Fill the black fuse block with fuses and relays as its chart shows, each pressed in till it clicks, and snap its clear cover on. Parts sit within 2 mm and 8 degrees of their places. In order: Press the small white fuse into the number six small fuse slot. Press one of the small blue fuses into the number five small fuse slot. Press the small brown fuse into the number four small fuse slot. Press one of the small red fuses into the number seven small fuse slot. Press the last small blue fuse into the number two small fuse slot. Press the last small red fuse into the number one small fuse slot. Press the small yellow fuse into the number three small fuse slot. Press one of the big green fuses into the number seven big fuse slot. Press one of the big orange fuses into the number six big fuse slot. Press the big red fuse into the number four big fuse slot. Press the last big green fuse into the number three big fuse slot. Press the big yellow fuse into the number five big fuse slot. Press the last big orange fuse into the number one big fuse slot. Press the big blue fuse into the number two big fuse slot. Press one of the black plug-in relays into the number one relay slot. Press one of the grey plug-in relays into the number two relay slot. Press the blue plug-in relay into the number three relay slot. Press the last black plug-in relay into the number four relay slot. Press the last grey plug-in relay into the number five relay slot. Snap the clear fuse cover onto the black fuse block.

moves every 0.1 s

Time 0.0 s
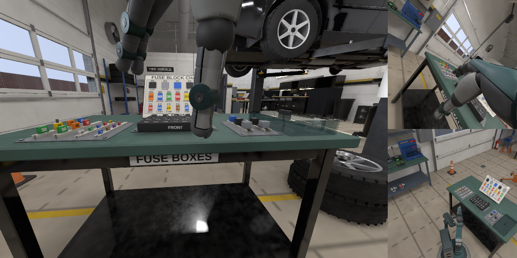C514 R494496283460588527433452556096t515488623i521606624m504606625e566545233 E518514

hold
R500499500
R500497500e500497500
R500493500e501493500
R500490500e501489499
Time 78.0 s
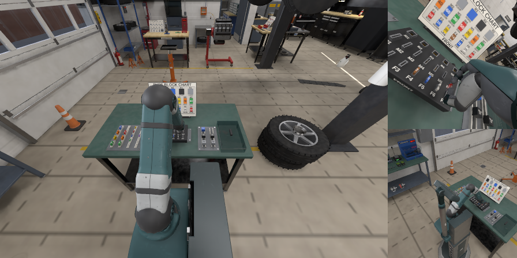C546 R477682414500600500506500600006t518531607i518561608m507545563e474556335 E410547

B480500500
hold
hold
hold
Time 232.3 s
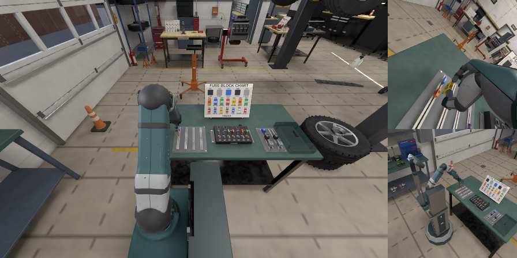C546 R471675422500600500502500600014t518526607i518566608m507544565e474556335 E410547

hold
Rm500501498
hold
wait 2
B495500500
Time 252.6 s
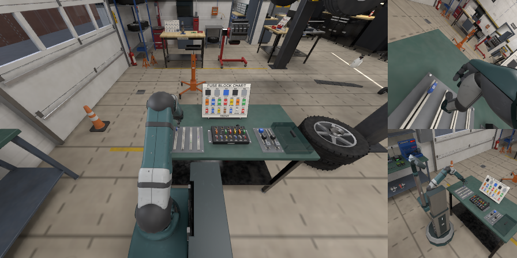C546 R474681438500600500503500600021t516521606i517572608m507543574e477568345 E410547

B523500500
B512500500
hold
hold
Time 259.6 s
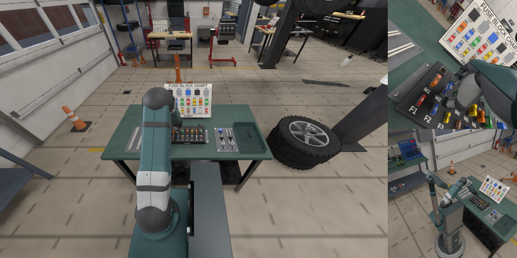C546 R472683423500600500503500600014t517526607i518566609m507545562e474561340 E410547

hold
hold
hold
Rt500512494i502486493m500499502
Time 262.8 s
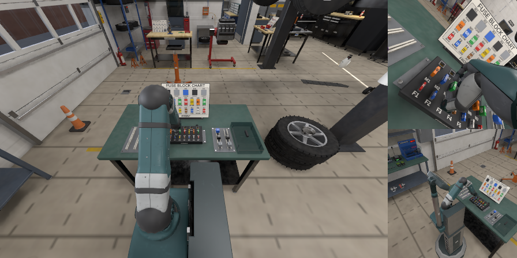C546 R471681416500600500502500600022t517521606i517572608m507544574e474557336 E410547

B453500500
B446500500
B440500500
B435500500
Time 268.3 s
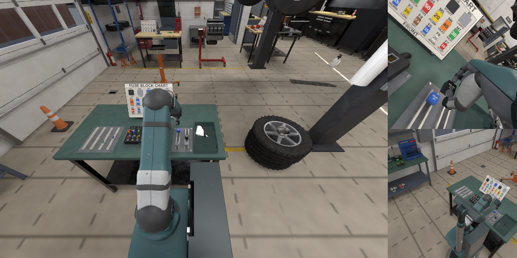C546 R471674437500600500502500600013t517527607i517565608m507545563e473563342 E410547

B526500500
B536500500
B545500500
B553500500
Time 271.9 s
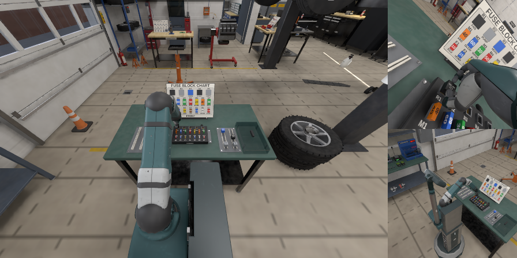C546 R469683436500600500501500600013t517527607i518565608m507545563e473568345 E410547

R501503499t503529483i506472481m500500501
R500504499m500500499
R500506500t503530481i507471480
R500508500
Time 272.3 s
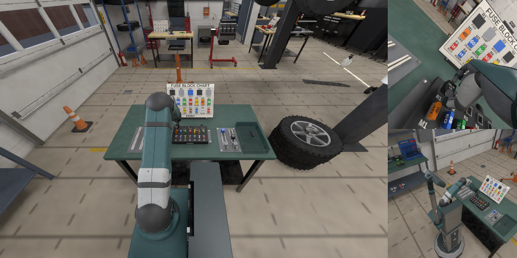C546 R470684437500600500501500600013t518527608i518565608m507545564e473569346 E410547

R500510499m500500499
R500511499
R500514499
R500516499
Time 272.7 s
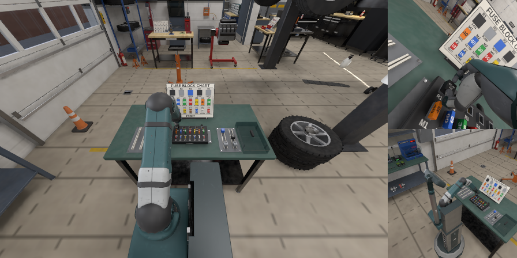C546 R470685437500600501501499600013t518527608i517565608m507545563e473569347 E410547

hold
hold
hold
R500506498t501516492i503483492
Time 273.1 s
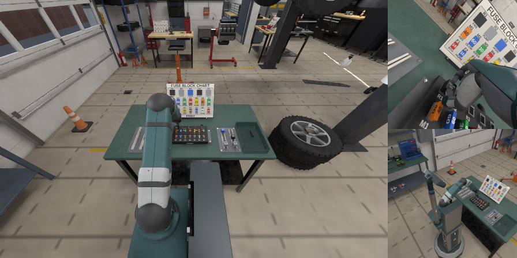C546 R470686437500600501501499600013t518528607i517566608m507545563e473570347 E410547

R500501499t500500501i500499500
R500500499t500498500i500502500
R500498498t500495500i500504500
R500491495t499493500i499506500m500499503
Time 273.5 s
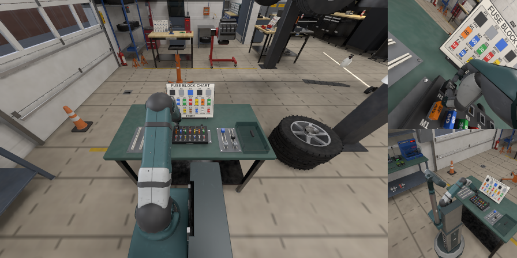C546 R470685436500600500501500600016t518526607i517568608m507545563e473569346 E410547

R500485490t499496499m500499507
R501487475m500498507
R501494461m500500506
R501498454m500500505
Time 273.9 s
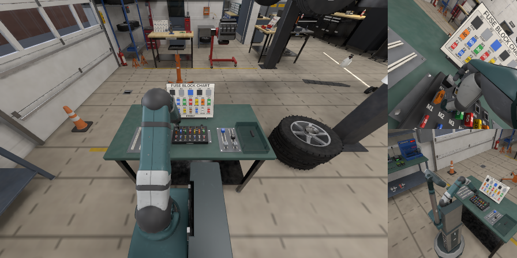C546 R470681426500600500501500600021t517522606i517572608m507543570e473561340 E410547

R501500453i500499500
R501500453
R501500455
R501500463
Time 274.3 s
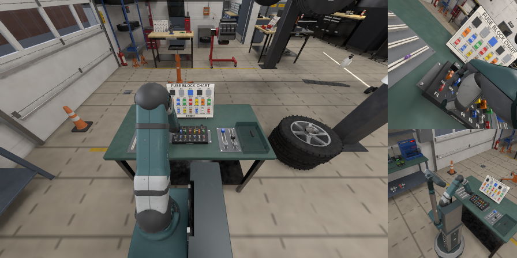C546 R470681406500600501501499600021t517522606i517571608m507543574e473553332 E410547

R501500473
R500500485
hold
R500500500
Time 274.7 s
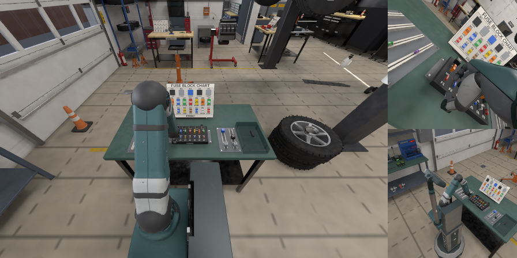C546 R470681398500600500501500600020t517522606i517571608m507543574e473550329 E410547

hold
R500500500500500500500
R500500500 B495500500
B485500500
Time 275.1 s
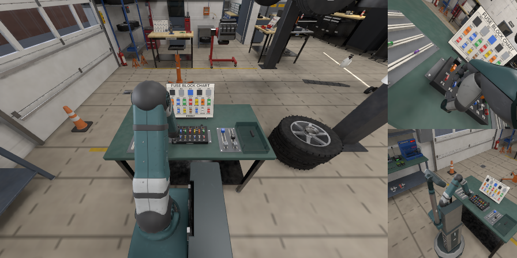C546 R471681398500600500501500600020t517522606i517571608m507543574e474550329 E410547

B474500500
B464500500
B456500500
B448500501
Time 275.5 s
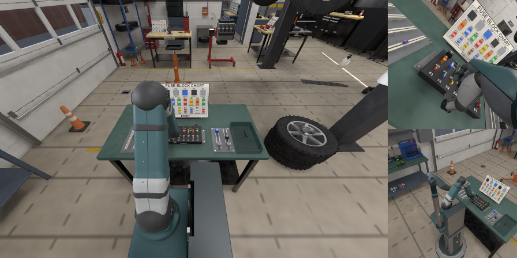C546 R471681399500600500501500600020t517522606i517571608m507543574e474550329 E410547

B441500501
B436500501
B433500500
B432500500
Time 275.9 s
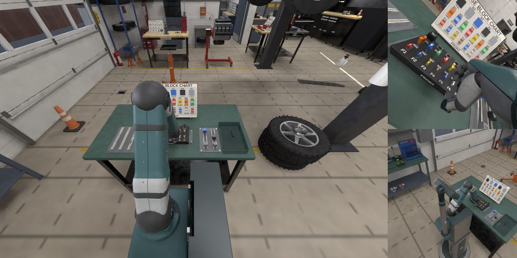C546 R470681399500600500501500600020t517522606i517571608m507543574e473550329 E410547

B431500500
B433500500
B437500500
B442500501
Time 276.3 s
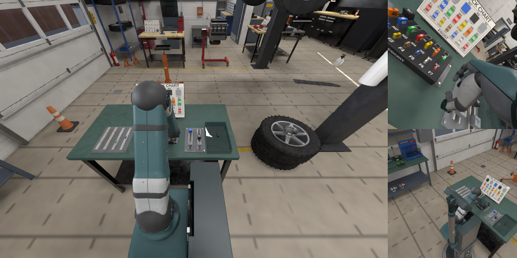C546 R470681399500600500501500600020t517522606i517571608m507543574e473550329 E410547

B448500501
B456500500
B465500500
B475500500
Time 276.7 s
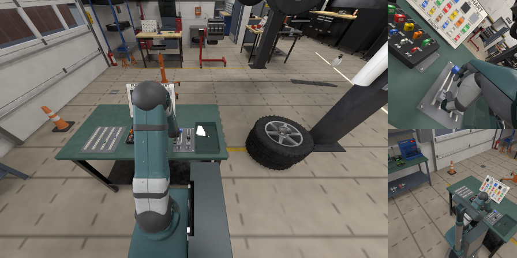C546 R470681398500600500501500600020t517522606i517571608m507543574e472550329 E410547

B486500500
hold
hold
hold
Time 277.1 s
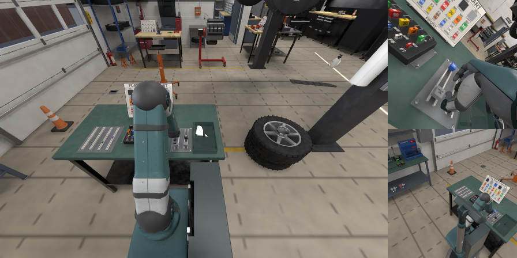C546 R470681399500600500501500600020t517522606i517571608m507543574e473550329 E410547

hold
hold
hold
hold
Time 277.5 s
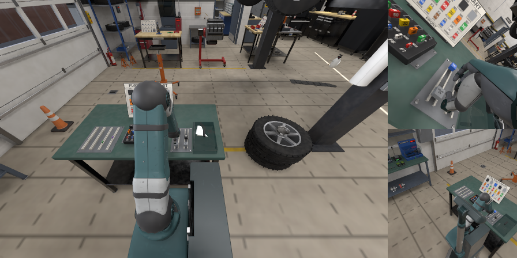C546 R470681399500600500501500600020t517522606i517571608m507543574e473550329 E410547

R500510500
R500520500
R500527501
R500527501
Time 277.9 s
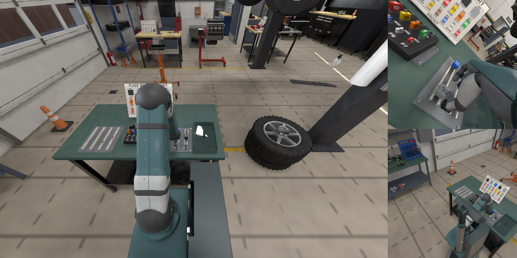C546 R470688399500600500501500600020t517522606i517571608m507543574e473555334 E410547

R500522500
R500515499
R500507500
R500502500
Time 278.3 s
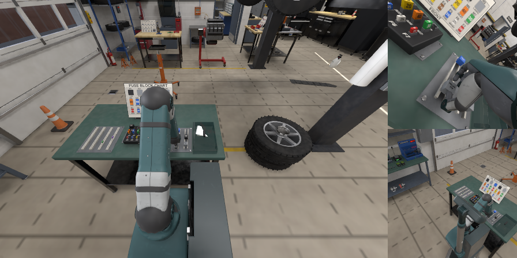C546 R470695399500600500501500600020t517522606i517571608m507543574e473560339 E410547

hold
hold
Rt500505500i501495500
hold
Ri501495500
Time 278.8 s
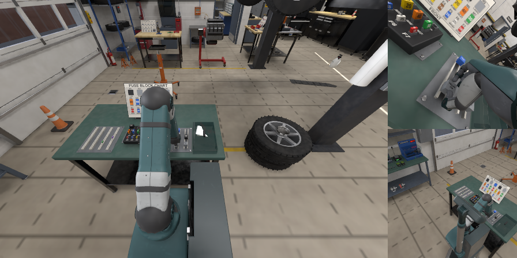C546 R470695399500600500501500600014t517526606i517567608m507543574e473560339 E410547

Rt500502500i500495500
Rt500502500i500495500
Rt500498499i500499499
Rt500501499i501497498m500500499
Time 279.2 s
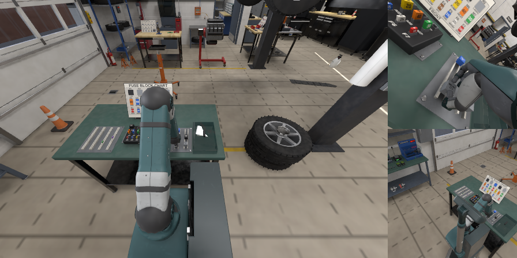C546 R470695399500600500501500600014t517525606i518565608m507543574e473560339 E410547

Rt500504498i501496497m500500497
R500494500
R500484500t501506498i501493498m500500497
R500473503t500505498m500500497
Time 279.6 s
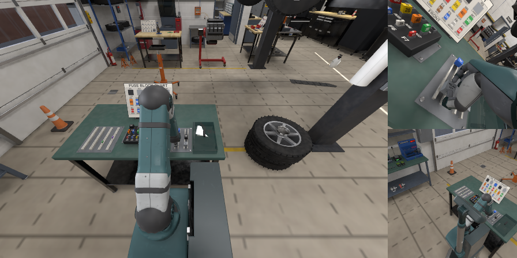C546 R470690399500600500501500600013t518527607i518565608m507543570e473558337 E410547

R500465508m500500497
R500468520i501493497m500500497
R500479535
R501488544m500500497
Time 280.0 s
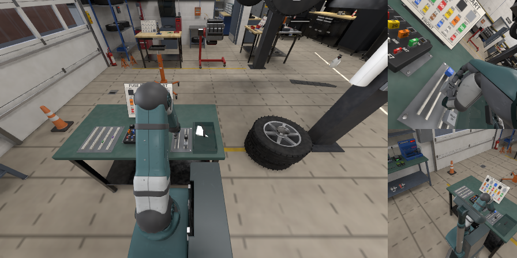C546 R470679410500600500501500600013t518527607i517565609m507543567e473553332 E410547

R501491547
R501491547
R500491546m500501498
R500492541
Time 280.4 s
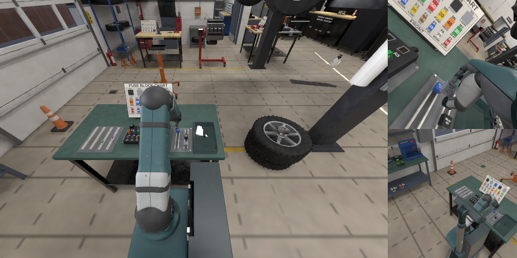C546 R471676427500600500501500600013t518527607i517565609m507544564e473559338 E410547

R500493532
R501495520
R501498509
hold
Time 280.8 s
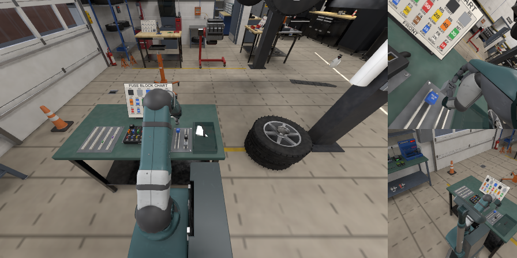C546 R471674437500600500501500600013t518527607i517565609m507544563e473563342 E410547

hold
hold
B503500500
B510500500
B522500500
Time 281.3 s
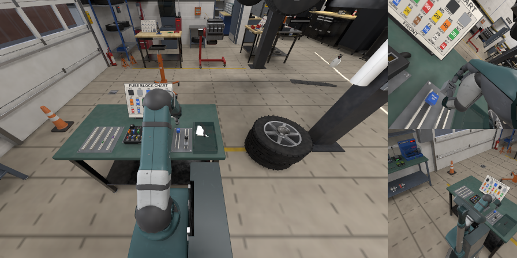C546 R470674437500600500501500600013t518527607i517565609m507544563e473563342 E410547

B533500500
B544500500
B552500500
B559500500
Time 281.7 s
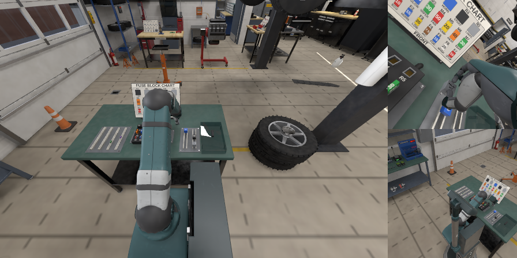C546 R471674437500600500501500600013t518527607i517565609m507544563e473563342 E410547

B563500500
B566500499
B567500499
B566500500
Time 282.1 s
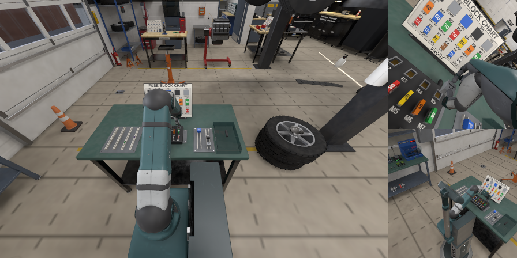C546 R471674437500600500501500600013t518527607i517565609m507544563e470563342 E410547

B562500500
B556500500
B548500500
B540500500
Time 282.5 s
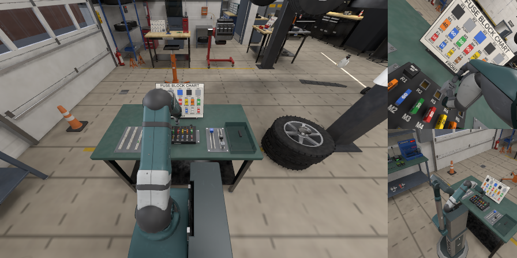C546 R471674437500600500501500600013t518527607i517565609m507544563e474563342 E410547

B530500500
B518500500
hold
hold
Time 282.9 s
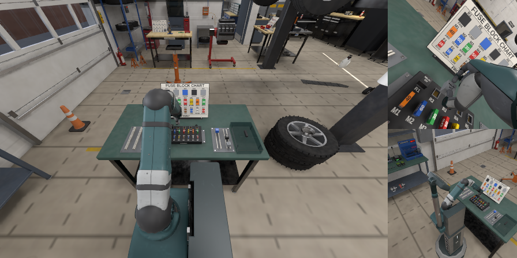C546 R471674437500600500501500600013t518527607i517565609m507544563e474563342 E410547

hold
hold
hold
hold
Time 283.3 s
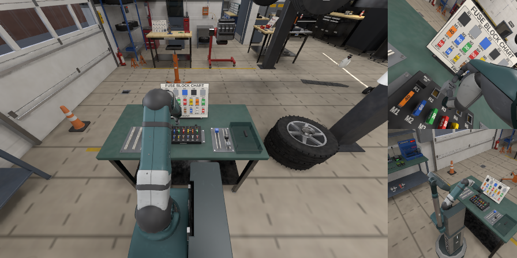C546 R471674437500600500501500600013t518527607i517565609m507544563e474563342 E410547

hold
hold
R499501500
R497509499
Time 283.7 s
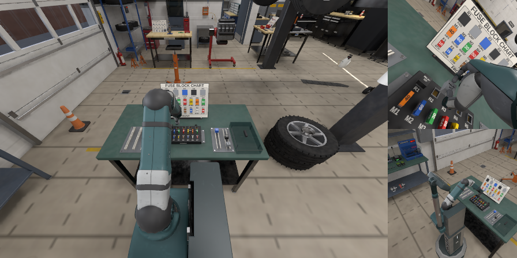C546 R471674437500600500501500600013t518527607i517565609m507544563e473563342 E410547

R496518499
R496520499
R498517500
R499512499
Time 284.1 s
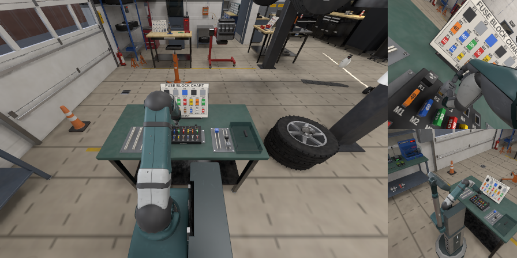C546 R470682437500600500501500600013t518527607i517565609m507544563e473567345 E410547

R500507500500500500500
R500503500
hold
hold
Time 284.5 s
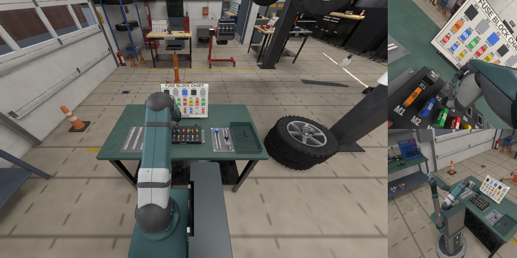C546 R470683437500600500501500600013t518527607i517565609m507544563e473568346 E410547

Rt500512494i503486493m500500501
R500502499t501522488i505478486m500500502
R501503499t502529483i506472480m500500501
R501504499m500500499
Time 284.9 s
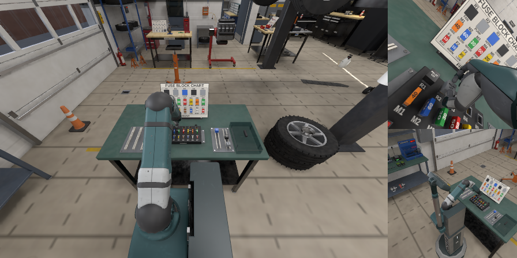C546 R470683437500600500501500600013t517527607i517565608m507544565e473568346 E410547

R500506499t503530481i507471479
R500508499t503530481m500501499
R500510499
R500512499
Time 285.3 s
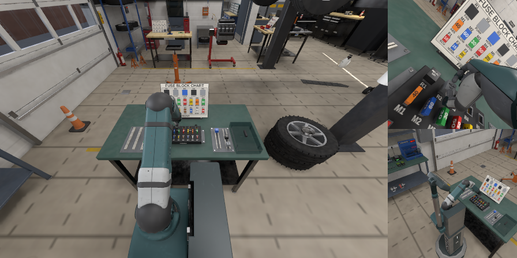C546 R470684437500600501501499600013t517527607i518565608m507545563e473569347 E410547

R500514499
R500516498
hold
hold
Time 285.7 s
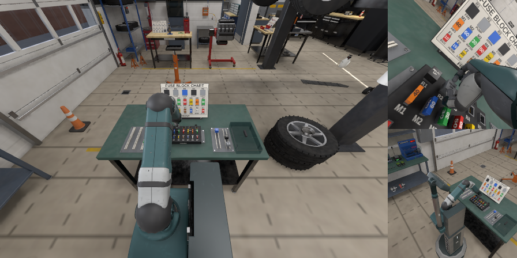C546 R470686437500600501501499600013t518528606i517567608m507545563e473570348 E410547

hold
R500506499t501516493i503482492
R500501500t500500501i500499500
R500500499t500498500i500502500
R500499499t500496500i500505500
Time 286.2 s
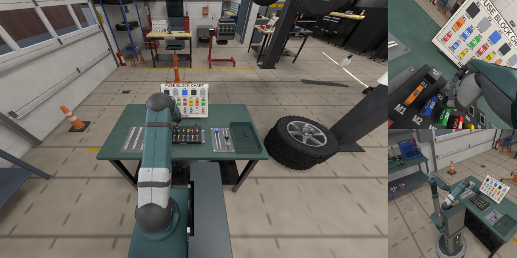C546 R470686436500600500501500600013t517528607i517566608m507545563e473570346 E410547

R500493499t499494500i499506500m500499503
R501487499m500499506
R502488494m500498507
R503491490i500500499m500499507
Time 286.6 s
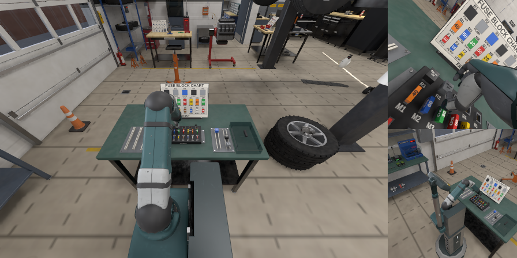C546 R470682435500600500501500600021t517522607i516573608m507544569e473567344 E410547

R503495493
Rm499500503
hold
hold
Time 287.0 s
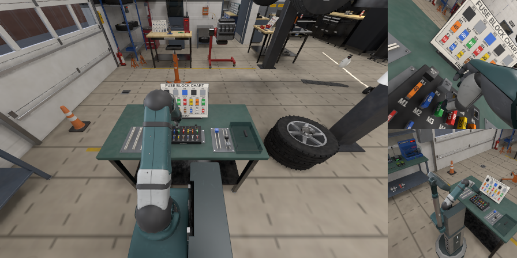C546 R471681433500600500501500600021t516522607i517572607m506543574e473565343 E410547

hold
B494500500
B484500500
B472500500
